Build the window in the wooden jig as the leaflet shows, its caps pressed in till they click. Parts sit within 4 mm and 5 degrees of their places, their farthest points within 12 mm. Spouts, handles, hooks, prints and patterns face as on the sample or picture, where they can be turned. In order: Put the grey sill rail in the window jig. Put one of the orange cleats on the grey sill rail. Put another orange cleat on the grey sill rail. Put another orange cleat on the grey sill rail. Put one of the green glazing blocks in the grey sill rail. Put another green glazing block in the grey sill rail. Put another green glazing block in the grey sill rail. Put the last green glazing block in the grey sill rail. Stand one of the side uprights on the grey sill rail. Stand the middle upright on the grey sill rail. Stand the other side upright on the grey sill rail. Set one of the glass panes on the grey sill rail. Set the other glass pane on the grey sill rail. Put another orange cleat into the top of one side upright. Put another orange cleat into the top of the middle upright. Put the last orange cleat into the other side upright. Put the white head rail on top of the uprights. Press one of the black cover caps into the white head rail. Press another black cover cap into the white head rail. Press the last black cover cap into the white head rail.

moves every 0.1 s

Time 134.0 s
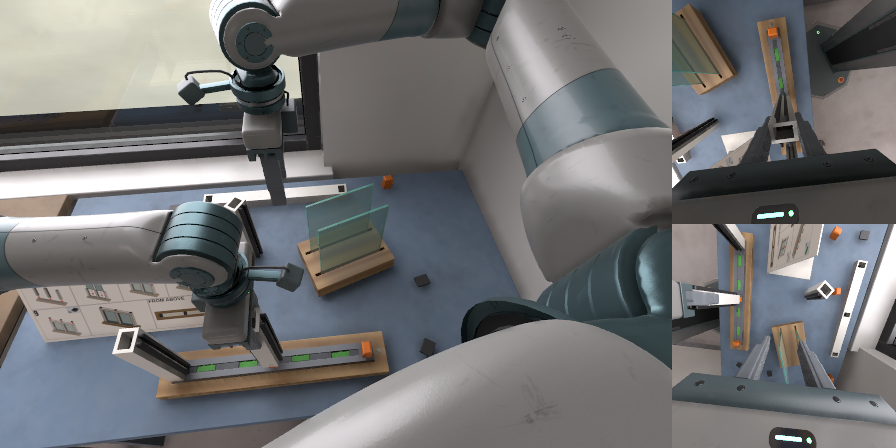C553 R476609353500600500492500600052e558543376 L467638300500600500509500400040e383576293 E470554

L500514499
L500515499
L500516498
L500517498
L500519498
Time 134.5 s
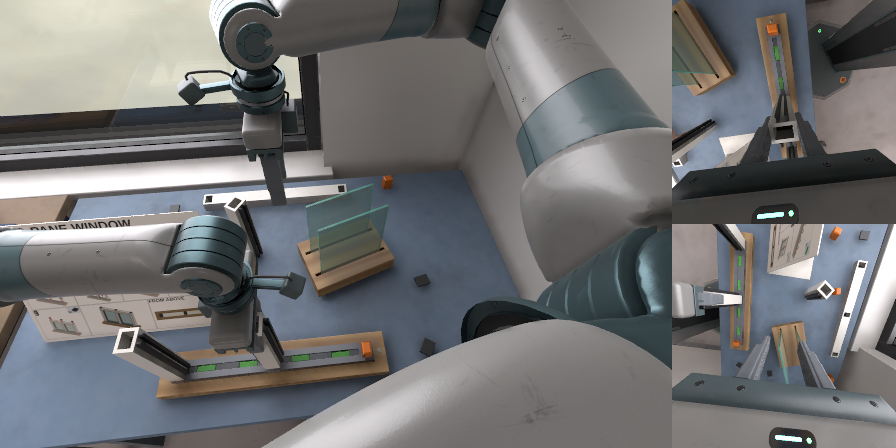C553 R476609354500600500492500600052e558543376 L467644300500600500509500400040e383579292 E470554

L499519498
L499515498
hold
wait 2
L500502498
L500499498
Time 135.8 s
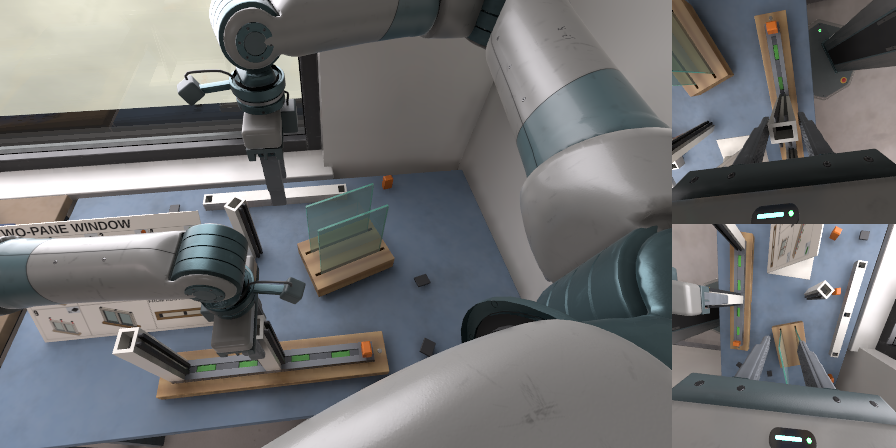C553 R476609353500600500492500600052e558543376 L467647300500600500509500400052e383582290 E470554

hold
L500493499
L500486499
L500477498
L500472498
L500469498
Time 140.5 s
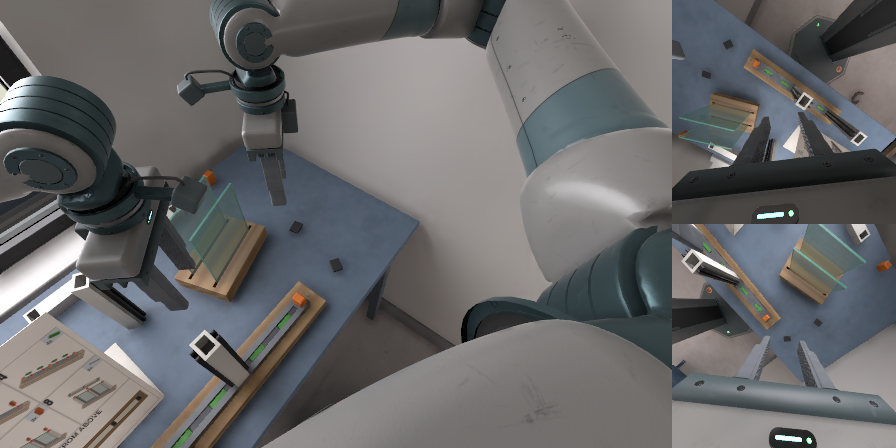C553 R476609353500600500492500600052e558543376 L446609307500600500509500400052e366553282 E470554

E532500
E565500
E598500
E621500
E626500
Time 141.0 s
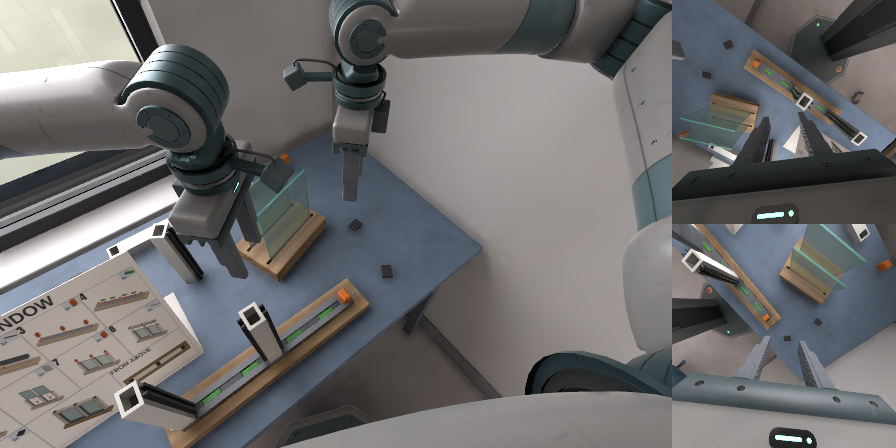C553 R517609355500600500525500597052e601543348 L473609321500600500475500403052e389553324 E489554

E613500
E583500
hold
hold
hold
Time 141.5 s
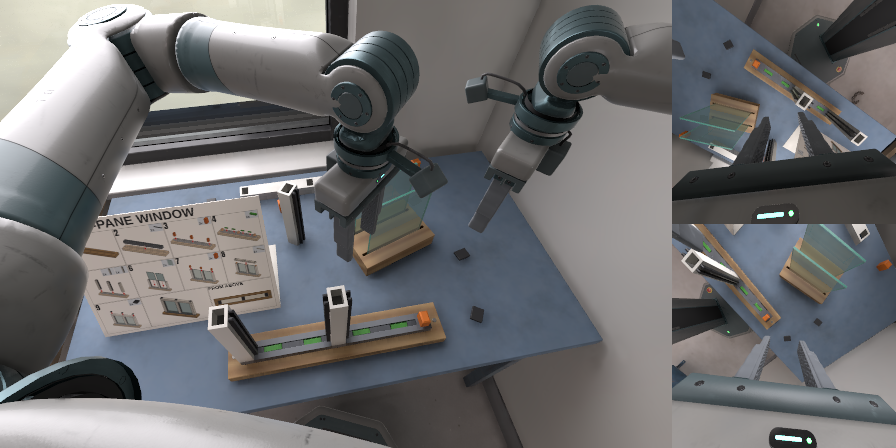C553 R564609338500600500563500578052e638543297 L510609325500600500437500422052e434553361 E514554

hold
hold
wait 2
R505498502 L495501505500500500514
R512496507 L491504513
R526493515 L482509529500498500500
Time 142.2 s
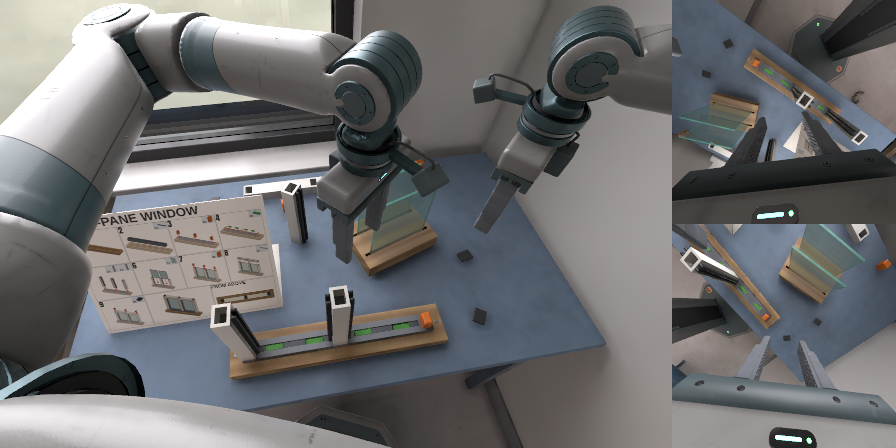C553 R566609338500600500563500577052e639543296 L509609327500600500437500422066e433554362 E514554

R539490523 L474514543500496500500
R552488529 L465518556500494500500
R557486532 L461521563500492500500
R554487531 L458523567501491500500
R547488526 L457523568501490500500
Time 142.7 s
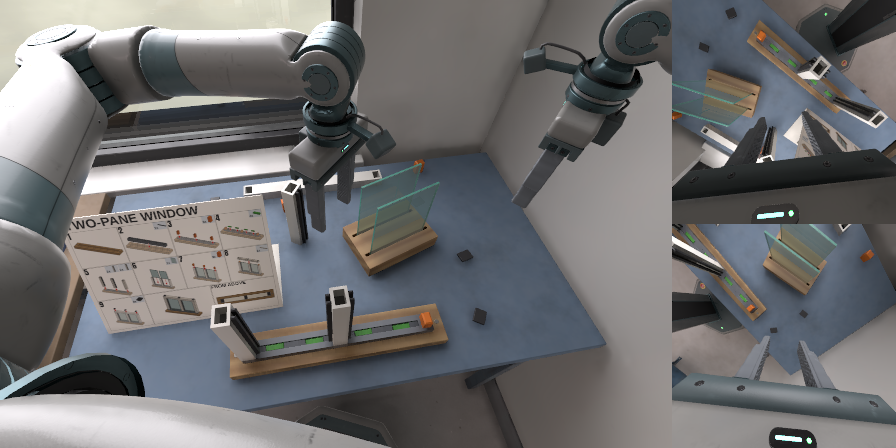C553 R584605349499600500563501577052e645542289 L498616347500600499443499418066e414558358 E514554

R535491519 L457524569501490500500
R524493513 L457525569501490500500
R515496508 L458527568501490500500
R509497504 L460529565501491500500
R505498502 L465530556501493500500
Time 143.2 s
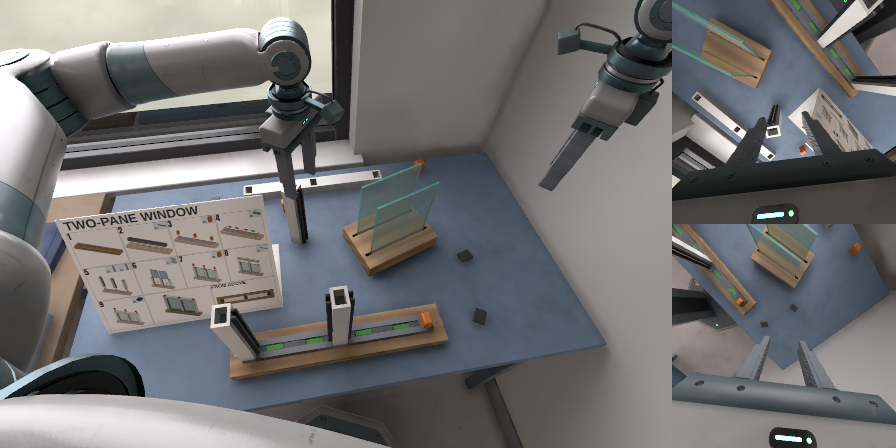C553 R595603354499600500563501577052e646542286 L482627375500600499455499411066e400563352 E514554

L472531545
L482528529502498500500e497509497
L491524516502499500500
L497517505
L500511501
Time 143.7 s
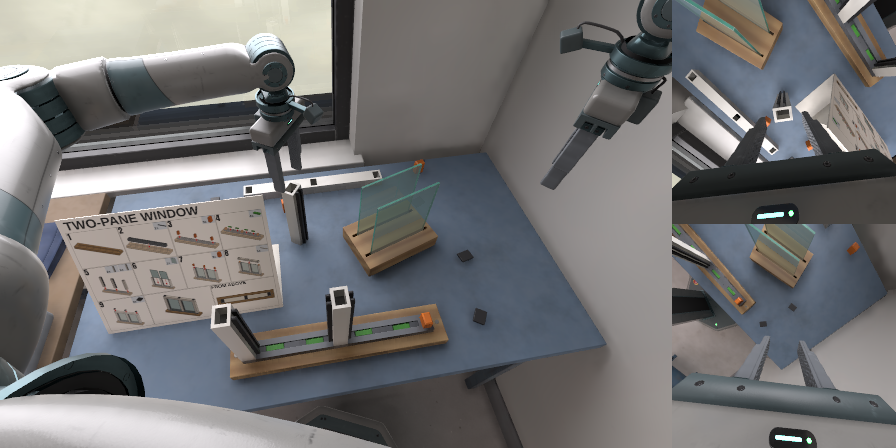C553 R595602355500600500563500577052e646542286 L474638387500600500458500409066e397567350 E514554

hold
L501502499
hold
hold
hold
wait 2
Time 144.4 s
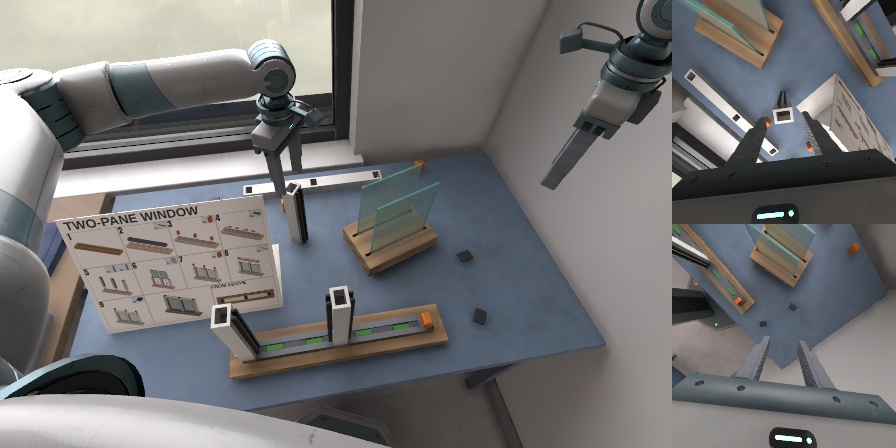C553 R595602355500600500563500577052e646542286 L474639387500600500458500409066e397567350 E514554

R499499499
R498499499
hold
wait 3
L500505499
L500512499
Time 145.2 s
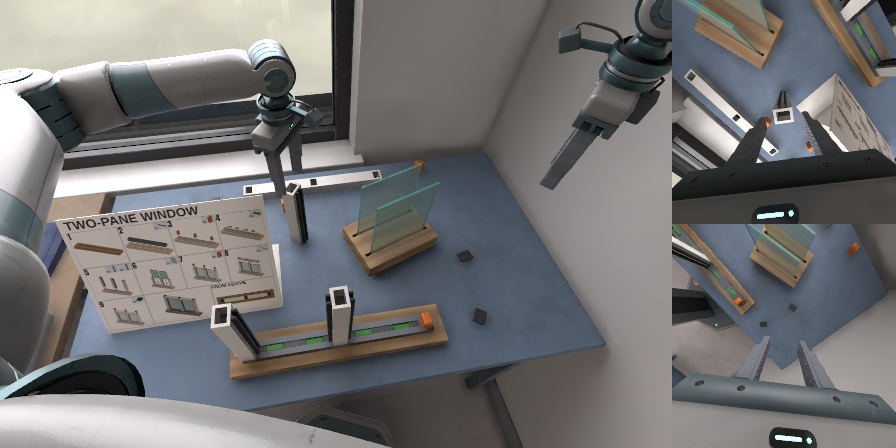C553 R595602355500600500563500577052e646542287 L475640387500600500458500409066e397567350 E514554

L500525499
L500535500
L500539500
L500536499
L499528499
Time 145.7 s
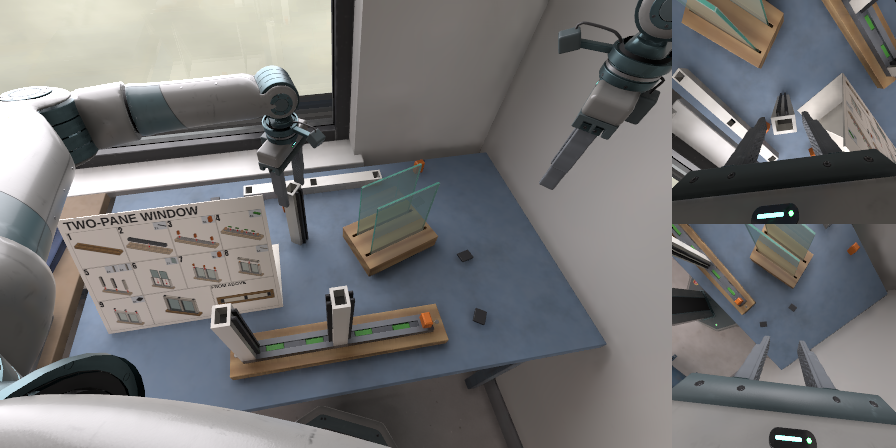C553 R595602355500600500563500577052e646542287 L475652387500600500458500409066e399574349 E514554

L499520498
L499512499
hold
hold
L500500499500500500460
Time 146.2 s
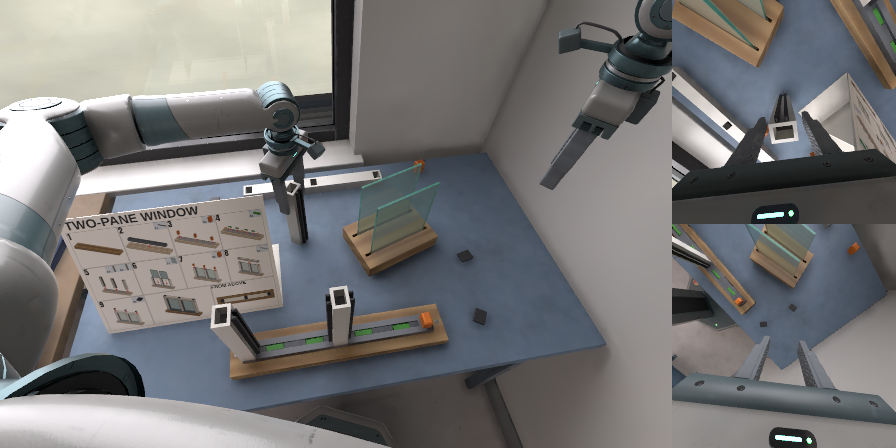C553 R595602355500600500563500577052e646542287 L475658387500600500458500409066e399577349 E514554

L500499499500500500460
L500499499500500500460
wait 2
L500499499500500500460
L500499499500500500490
L500499499500500500490
L500499499500500500490
hold
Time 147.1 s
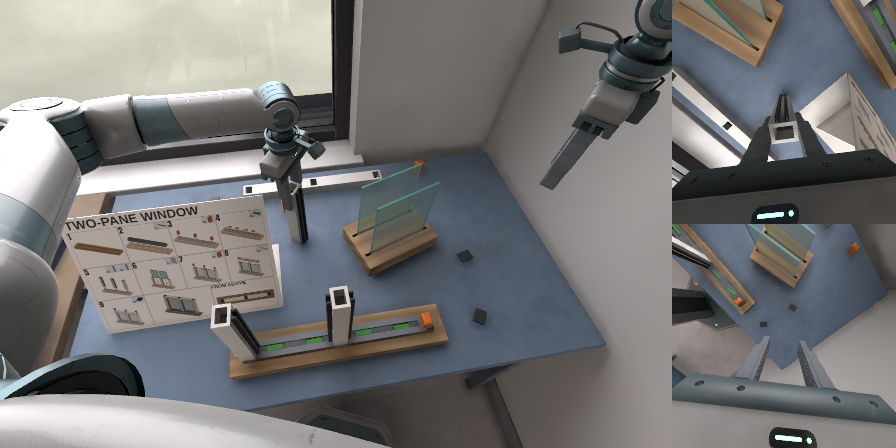C553 R595602355500600500563500577052e646542287 L475658387500600500458500409040e400577349 E514554

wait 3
L500492498
L503484496500501500500
L512475488500504500500
L524471479500510500500
L536470469500521500500e520488512
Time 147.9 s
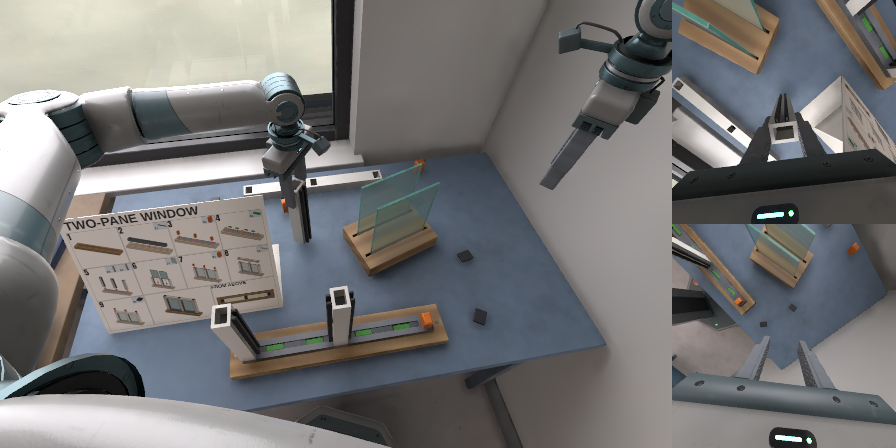C553 R595602355500600500563500577052e646542286 L479651384500600500453500412040e400575350 E514554

L544472463500531500500e526488514
L545477461500539500500e531488515
R500499499 L543481462500543500500
L540484464500545500500
L539485465500545500500
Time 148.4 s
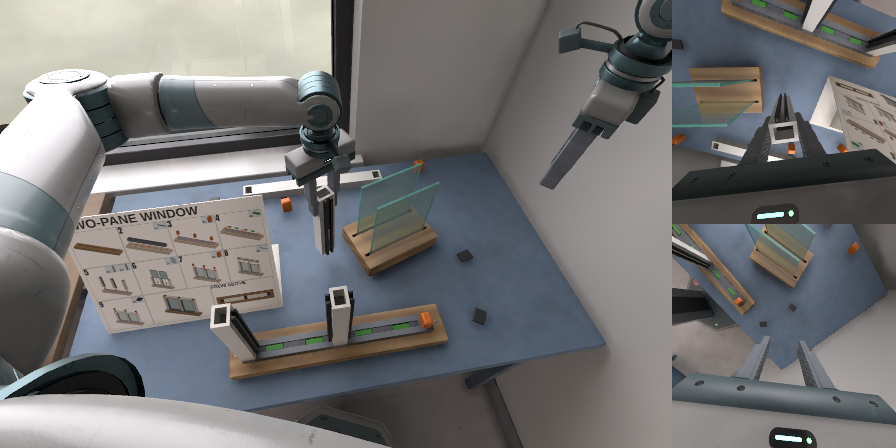C553 R595602355500600500563500577052e646542287 L496643369500600501414500448040e411570355 E514554

L539486465500545500500
L539487465500545500500
L540487465499545500500
L540488465499545499500
L540487465499545499500
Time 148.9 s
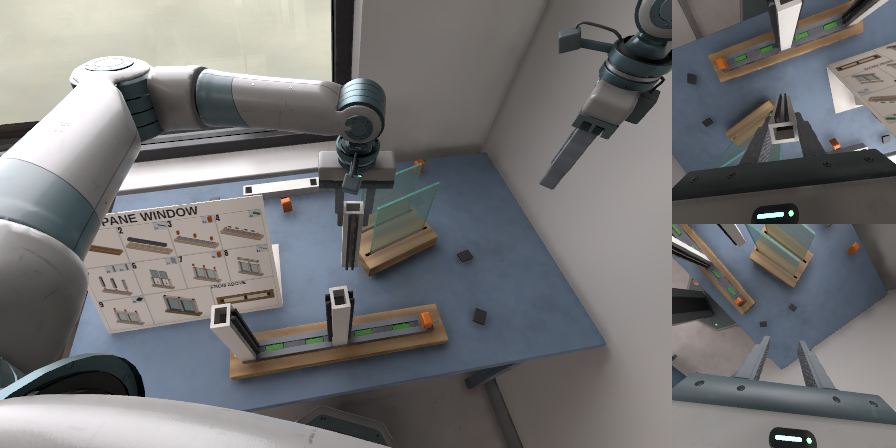C553 R595602355500600500563500577052e646542287 L511639356500600500400500508040e425568359 E514554

L539487466500545499500
L539487466500545500500
L539488465500545500500
L539488465500545500500
L539488465500545499500e547489501
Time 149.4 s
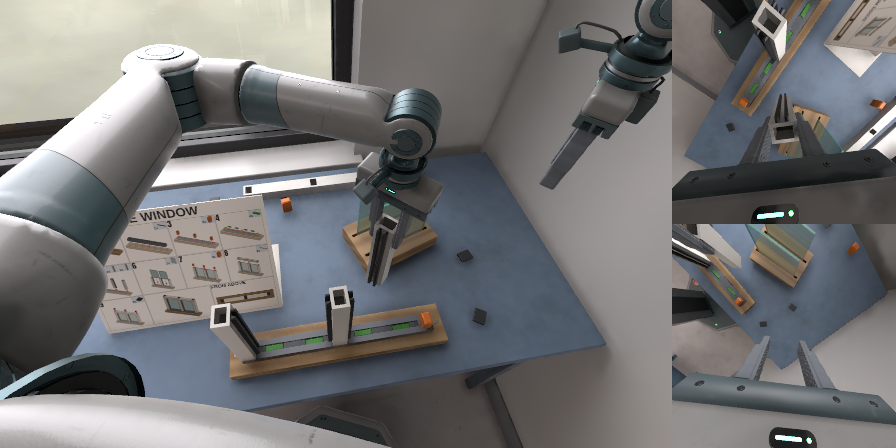C553 R595602355500600500563500577052e646542287 L527634343500600500423500564040e442565361 E514554

L539489465500545499500
L540490464500544499500
L543491461500543499500
L547492459500540500500
L545497461500531500500
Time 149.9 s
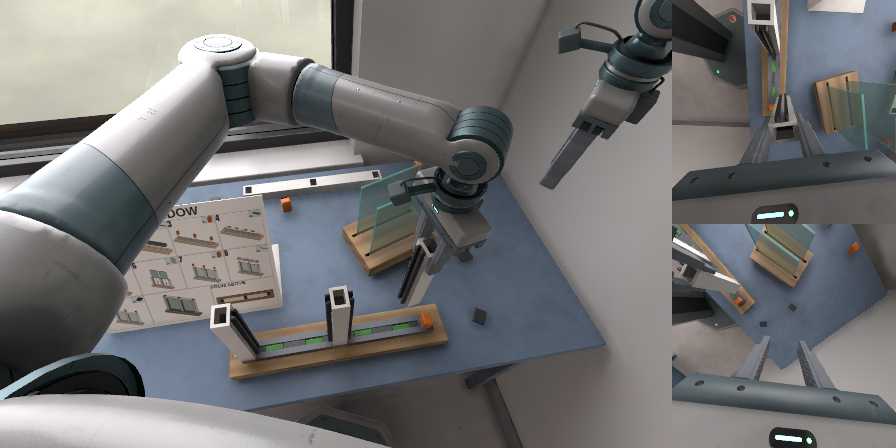C553 R595602355500600500563500577052e646542287 L544631328500600500472500596040e462561359 E514554

L538502466500521500500
L525509476
L513513486
L504513494
L500510498
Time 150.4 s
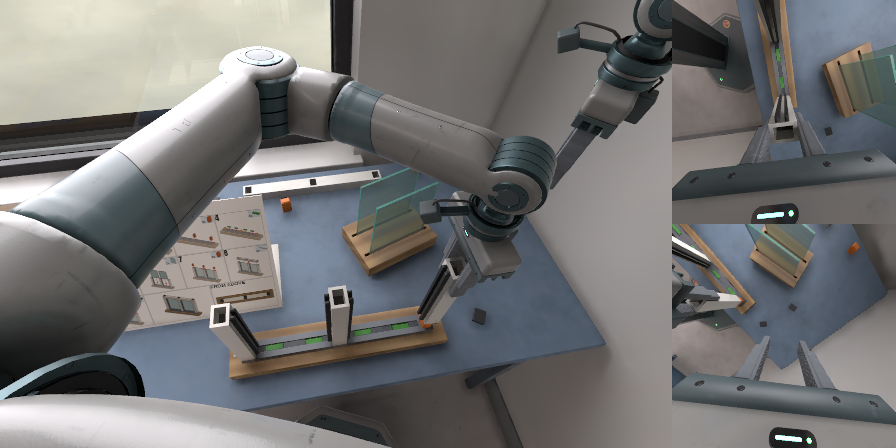C553 R594602355500600500563500577052e645542287 L552635321500600500485500599040e475564356 E514554

hold
L499502499
hold
L499500499
hold
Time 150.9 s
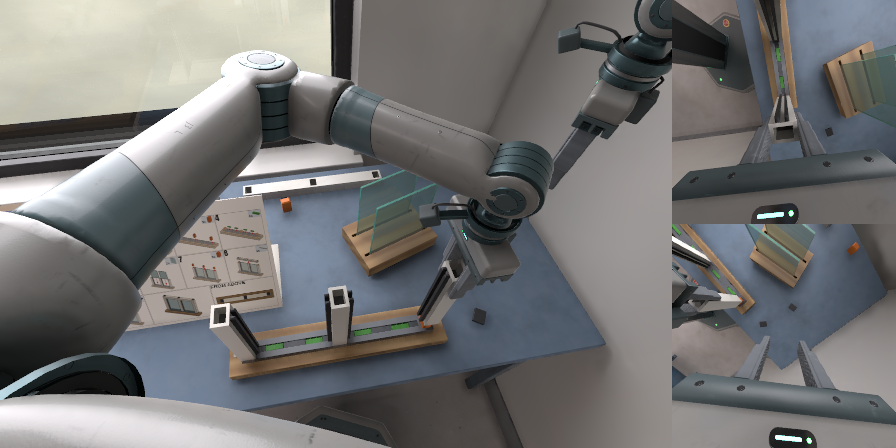C553 R595602355500600500563500577052e645542287 L552637321500600500485500599040e475565356 E514554

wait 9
L498498499
hold
hold
L498499500500501500500
L498502501
L498506501
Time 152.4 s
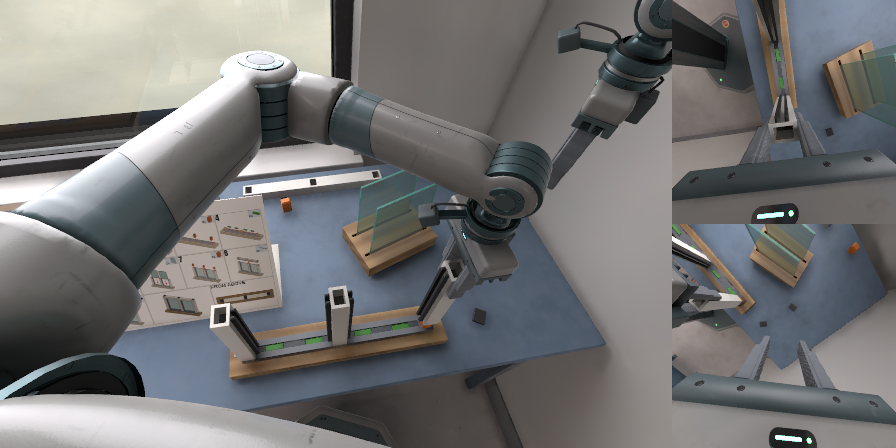C553 R595602355500600500563500577052e645542287 L552637321500600500485500599040e475565356 E514554

L498511500
L498514499
L498515499
L499516499
L498516499
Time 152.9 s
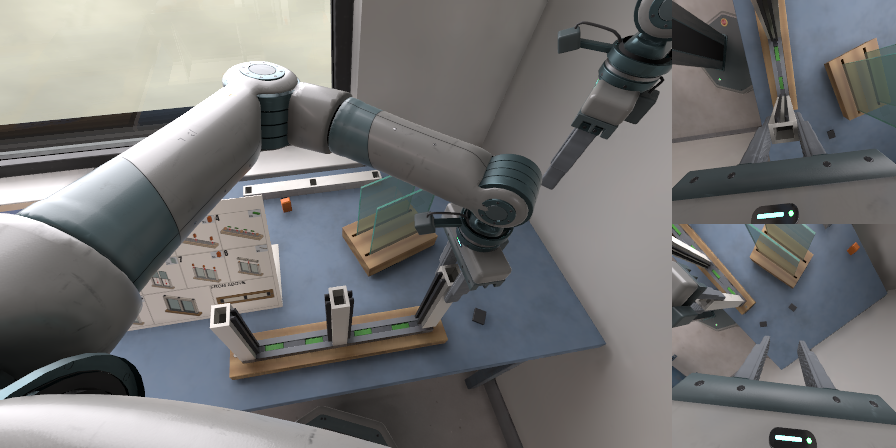C553 R595602355500600500563500577052e646542287 L552642321500600500485500599040e475568356 E514554

L498519499
L498519499
L498515500
hold
hold
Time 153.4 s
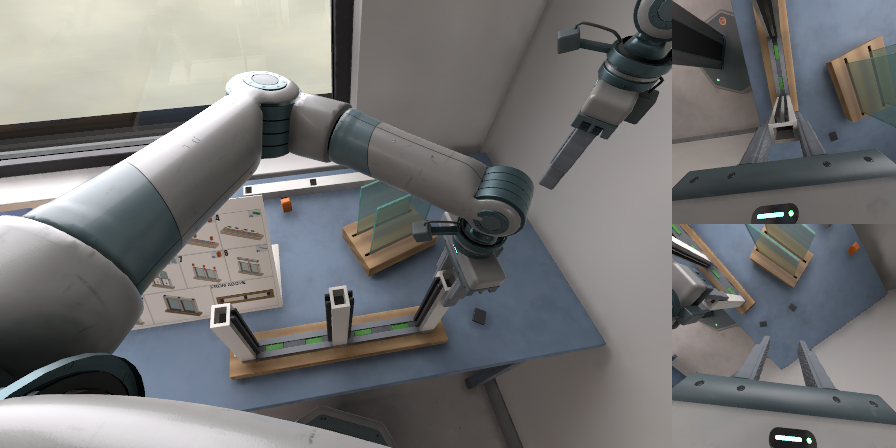C553 R595603355500600500563500577052e646542287 L552647321500600500485500599040e475571355 E514554

hold
L498502499
L498500499
L498499499
L498500499500500500512
hold
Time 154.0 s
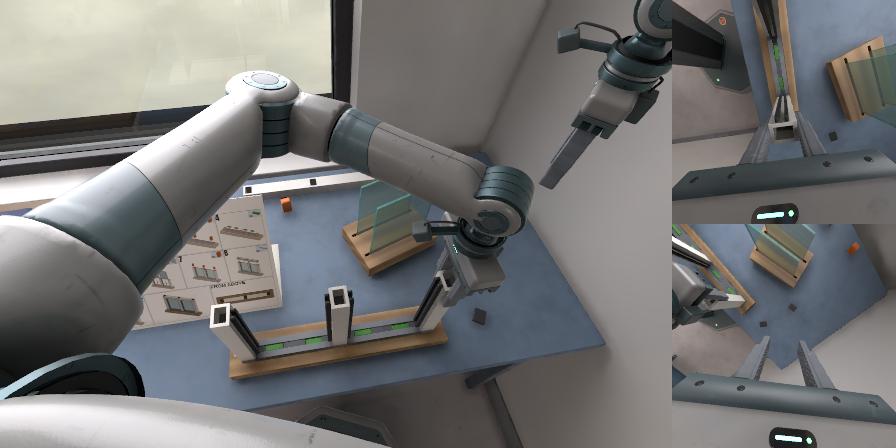C553 R595603355500600500563500577052e645542287 L552647321500600500485500599052e474571355 E514554

hold
hold
hold
hold
R493502502500499500480 L499492500
R485505505500498500500e491501512 L499485500
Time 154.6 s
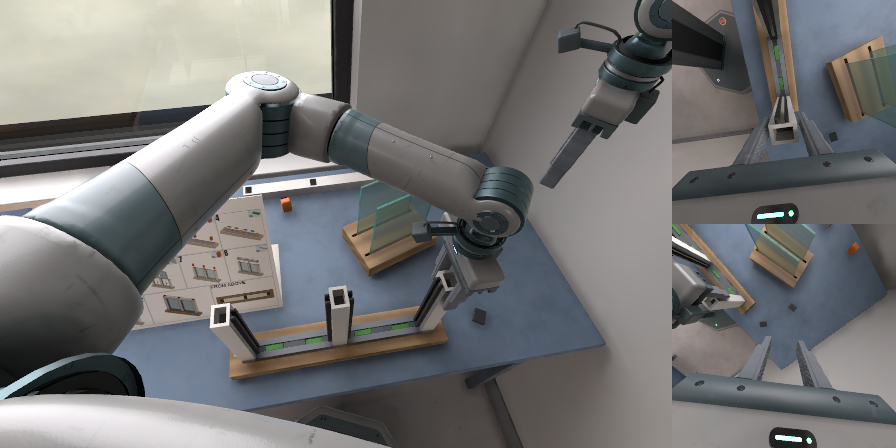C553 R594603355500600500563500577032e645542287 L552647321500600500485500599052e474571355 E514554

R470511511500490500500e483503522 L499477500
R457516516500482500500e474506532 L498472499
R447521520500472500500e467511539 L498468499
R442523522500465500500e462512541 L496467499
R441524523501460500500 L489467501
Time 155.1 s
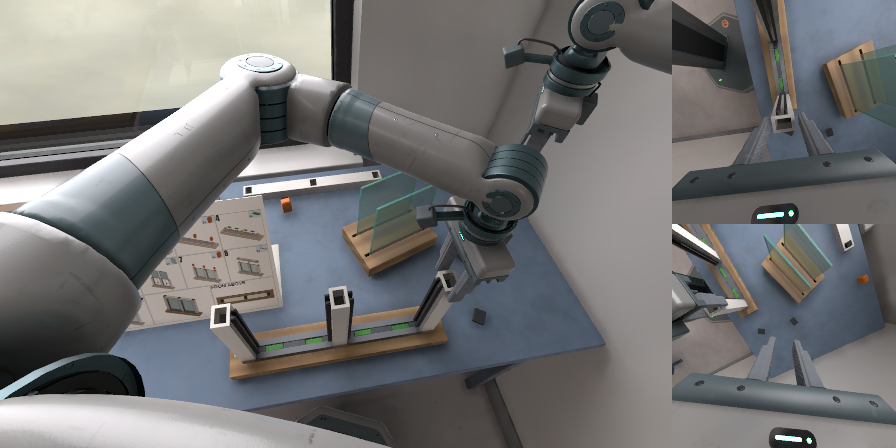C553 R579610361500600499542501591032e636544299 L552637321500600500485500599052e475565356 E514554

R441525523501458500500 L478469502
R442524523501457500500 L460468506
R441526522501457500500 L443469508
R442528522501458500500 L429472510
R444530521501460500500 L422474511e424480510
